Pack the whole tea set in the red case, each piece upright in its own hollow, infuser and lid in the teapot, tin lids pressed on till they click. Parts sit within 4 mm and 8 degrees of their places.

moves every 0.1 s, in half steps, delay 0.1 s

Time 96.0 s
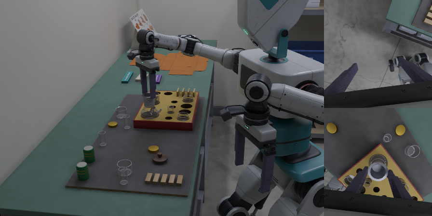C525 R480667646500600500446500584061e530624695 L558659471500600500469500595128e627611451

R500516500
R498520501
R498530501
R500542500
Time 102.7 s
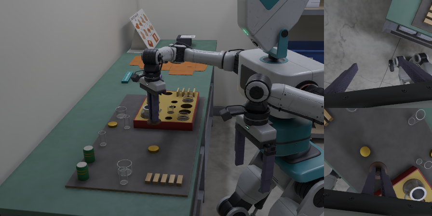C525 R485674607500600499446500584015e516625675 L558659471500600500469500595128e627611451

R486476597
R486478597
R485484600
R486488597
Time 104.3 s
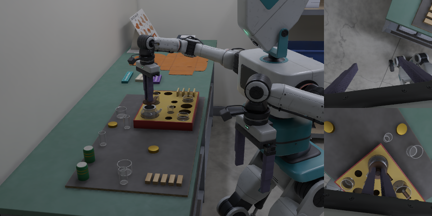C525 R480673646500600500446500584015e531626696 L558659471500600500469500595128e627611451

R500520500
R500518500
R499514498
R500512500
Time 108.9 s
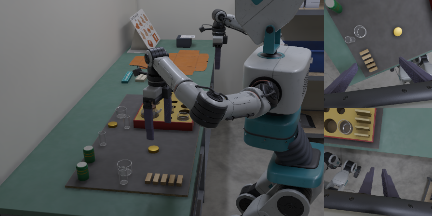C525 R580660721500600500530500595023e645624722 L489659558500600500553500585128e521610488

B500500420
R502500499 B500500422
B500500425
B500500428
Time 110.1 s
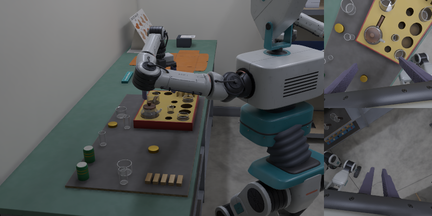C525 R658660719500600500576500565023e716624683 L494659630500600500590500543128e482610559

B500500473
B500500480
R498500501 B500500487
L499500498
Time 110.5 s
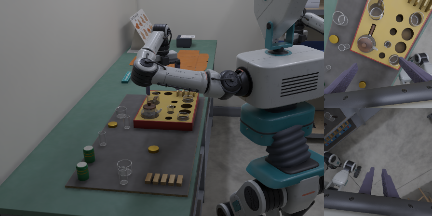C525 R666660716500600500580500559023e722624676 L497659638500600500593500537128e480611567

R497500499 B504500506
B513500523
R497502502 B523501540
L497502502 B529501552
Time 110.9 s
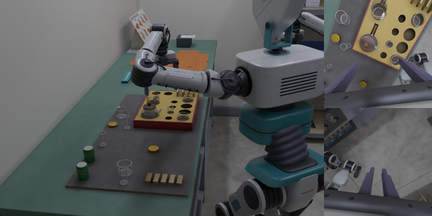C525 R655660724500600500576500564023e714624688 L492659635500600500590500543128e480611563

R497500502 L497502499 B531501555
B528501549
B520501535
B509501516
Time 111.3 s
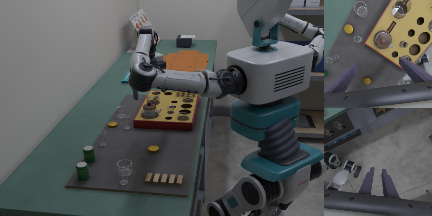C525 R629661740501600500566500575023e692623712 L480659627500600500583500556128e480611554

R505498497 L503498501
hold
R503500501
hold
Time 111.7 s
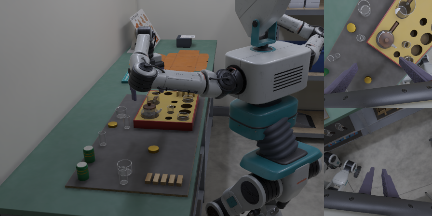C525 R629660739500600500566500575023e692623712 L480659626500600500583500556128e480611554

hold
hold
L483504518500494500460
L465512539500488500460
L450524555500484500460
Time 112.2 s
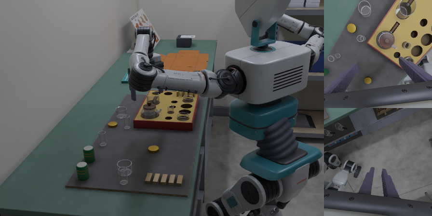C525 R629660739500600500566500575023e692624712 L478659629500600500581500559128e479609558

L440536566501480502500
L436542571501478502500e492482566
L434546572501478502460e494486573
L436548571502478503478e495496574
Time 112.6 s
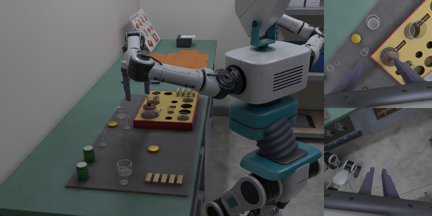C525 R629660739500600500566500575023e692624712 L465668644501600499571500570078e477606573

L435550569502478503500
L437552568501480502500
L440552566504482502500
L453548553504484502500
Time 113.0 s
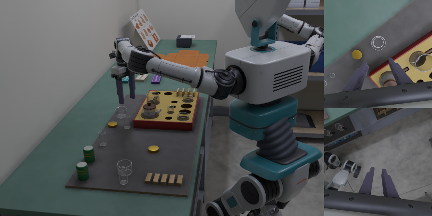C525 R629660739500600500566500575023e692624712 L451679659501600499559500581066e477609592

L466538536501488502500
L481520519
L494506506502498503500
L498498501
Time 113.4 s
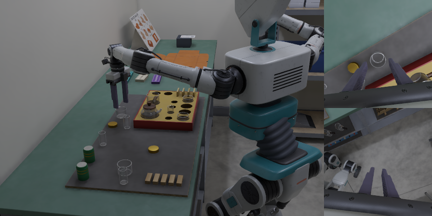C525 R629660739500600500566500575023e692624712 L445686666500600500553500585066e478612599

hold
L498504501
L498526501
L500548500
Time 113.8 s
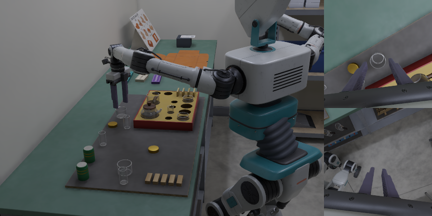C525 R629660739500600500566500575023e692624712 L445687666500600500553500585066e477613599

L500542500
L500522500
L500508500
hold
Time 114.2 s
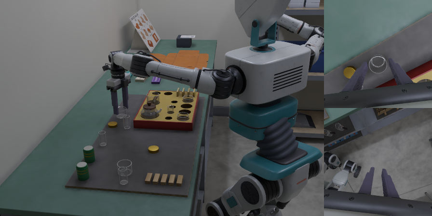C525 R629660739500600500566500575023e692624712 L445694666500600500553500585066e477616599

hold
L500500500500500500482
hold
hold
hold
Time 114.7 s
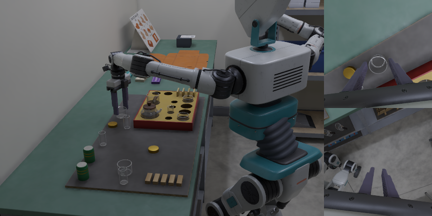C525 R629660739500600500566500575023e692624712 L444695666500600500553500585053e477616599

hold
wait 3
L507476500500502500500
L517452501500504500500e505470492
L542436502500508500500
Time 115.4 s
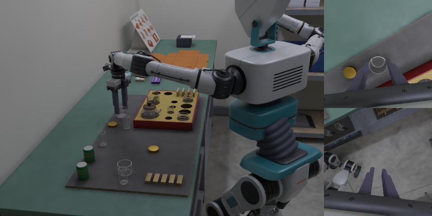C525 R628660739500600500566500575023e692624712 L446691666500600500554500584053e477613598

L568430502499512498500
L577430501499514498500
L581432501499514498500
L584436501499516498500
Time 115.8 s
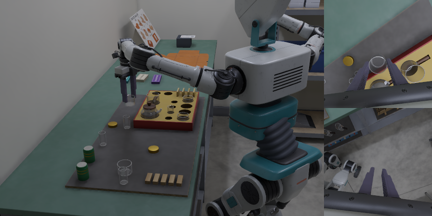C525 R629660739500600500566500575023e692624712 L460676667499600500561500579053e479604593

L584442501499516498500
L587464502499516498500e510472496
L594486502499518498500e509478499
L599498503499518498500e508486505
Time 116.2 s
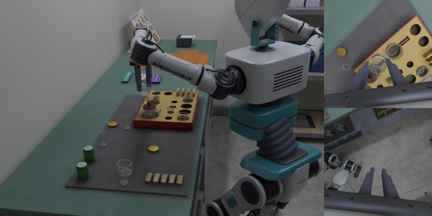C525 R628660739500600500566500575023e692623712 L482665667499600500572501569053e481598592

L605504505501520497500e507488512
L604518503501520497500e507490519
L601530502499518498500e509494525
L599536503499518498500e510498534
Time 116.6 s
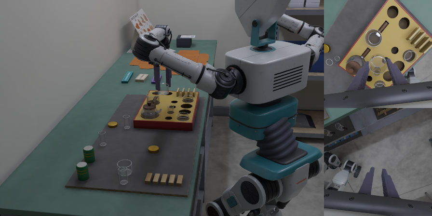C525 R629660739500600500566500575023e692624712 L502668667499600500580501559053e483596596

L596538503501518497500e512498537
L582538502501516497500
L560538502500512500500
L533530503500506500500
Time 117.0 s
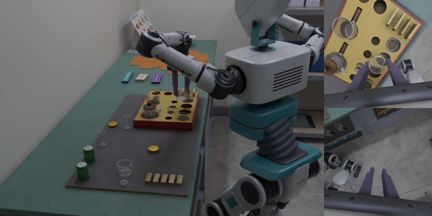C525 R629660739500600500566500575023e692624712 L522677668499600500587501549053e486596604

L510522501
L500518500
L500514500
L500506500
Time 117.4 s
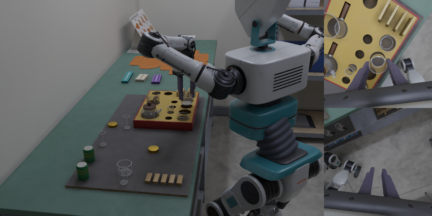C525 R628660739500600500566500575023e692624712 L525682668500600500588500547053e485598606

hold
hold
L497506499
L496512500
L498516501
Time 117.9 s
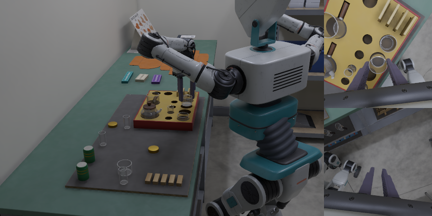C525 R629660739500600500566500575023e692624712 L524683668500600500588500547053e485598606

L500518500
L500522500
L500524500
L500520500
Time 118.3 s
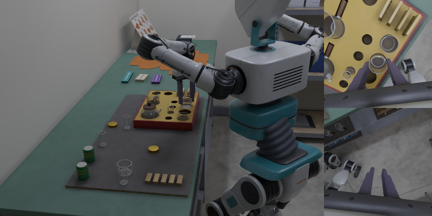C525 R629660739500600500566500575023e692624712 L524687668500600500588500547053e484600607

L500514500
L500508500
hold
hold
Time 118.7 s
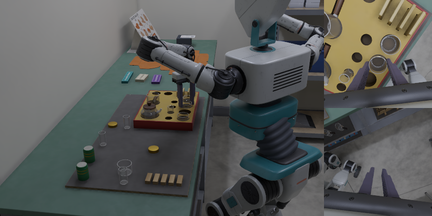C525 R629660739500600500566500575023e692624712 L524690668500600500588500547053e484601608

L500500500500500500510
L500500500500500500508
hold
hold
L500486500
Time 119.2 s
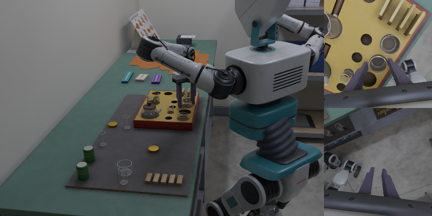C525 R629660739500600500566500575023e692624712 L524690668500600500588500547061e484601608

L500462500e502482489
L490446488500494500500e500474469
L472446463499484498500e491478444
L457458444499474498500e481488422
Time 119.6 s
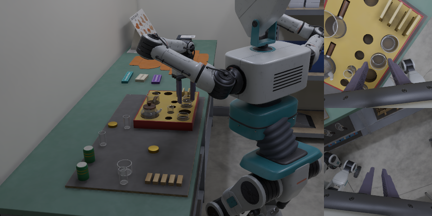C525 R629661739500600500566500575023e692624712 L521680664500600500585500552061e484597600

L447474432500468500500e479502411
L443488425498464501505e481514406
L445492424498464501500e484522404
L445494421498464501500e488528403
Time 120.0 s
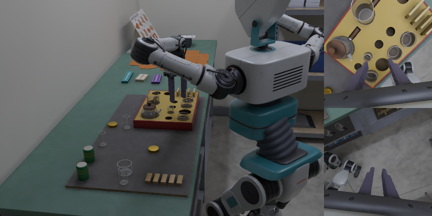C525 R629661739500600500566500575023e692624712 L510676650500600501571499571061e479600579

L445496421498464501500e495534402
L447500420497464499500
L449502419497462499500
L450502421498462501500
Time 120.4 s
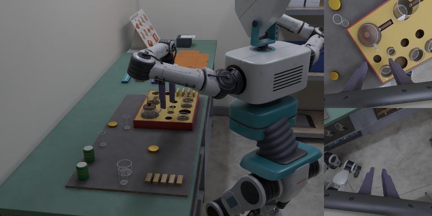C525 R629661739500600500566500575023e692624712 L497675631501600501545499589066e479611557

L451504420498464501500
L452506417498464501500
L452506417497464502500
L454506416497464502500
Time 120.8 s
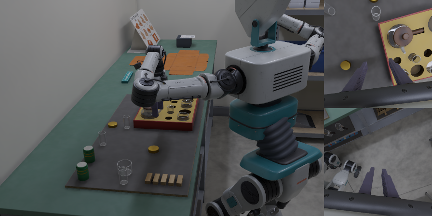C525 R629660739500600500566500575023e692624712 L488676615501600502522498598066e484628539

L455506415498464501500
L457508414497462499500e544554451
L457508414496462500500e548530448
L459508412497464502500e552518451
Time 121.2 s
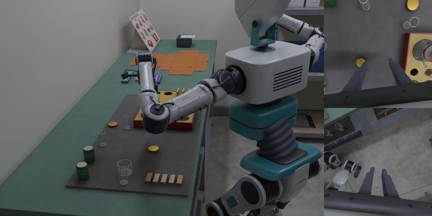C525 R629661739500600500566500575023e692624712 L478678596501600501493499600066e495642527

L460508411497464502500e553508452
L462508410498462501500e555494453
L464508409498464501500e557482455
L464510409498464501500e558470456
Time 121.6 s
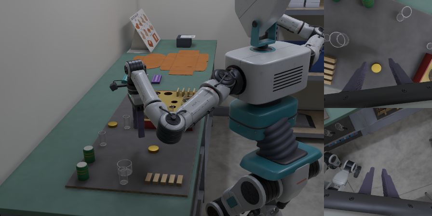C525 R629660739500600500566500575023e692624712 L469680574501600501463499593066e507641516

L467512410498464501500e553466464
L469512411498464501500e552456467
L471514409498464501500e548446472
L474516417498468501500e538456481
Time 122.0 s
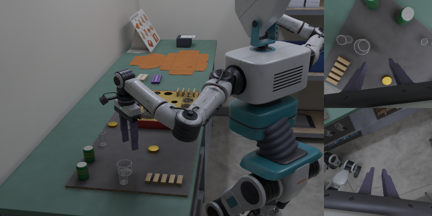C525 R629661739500600500566500575023e691624713 L462683554501600501438500579066e519632508

L480518435498474501500e526482488
L488516458498484501500
L495508482
L499502498498498501500
